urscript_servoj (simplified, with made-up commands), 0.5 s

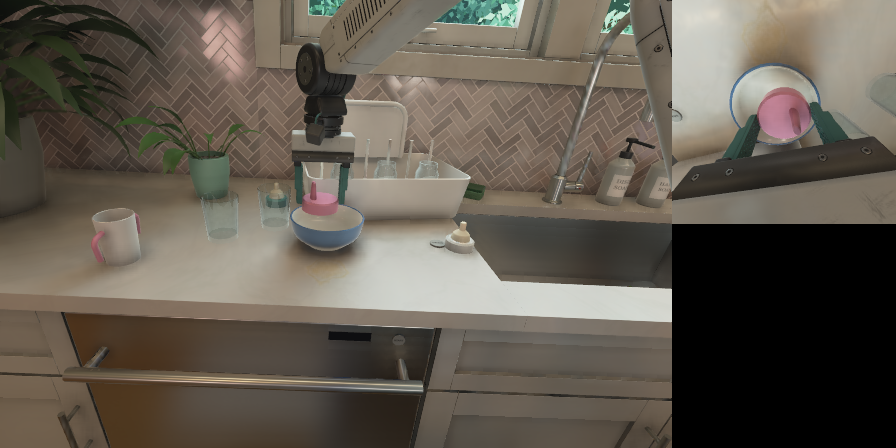R joints -27 21 96 0 62 28, 776 245 104, 0 1 -100, 1 100 1, 70. Camera 159 299 328, 90 -13 -41, -12 -99 5
servoj([-0.4750, 0.3744, 1.6698, 0.0023, 1.0856, 0.4805])
rq_move(92)

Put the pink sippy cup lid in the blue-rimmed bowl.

servoj([-0.4496, 0.3800, 1.6833, -0.0022, 1.0669, 0.4574])
rq_move(97)
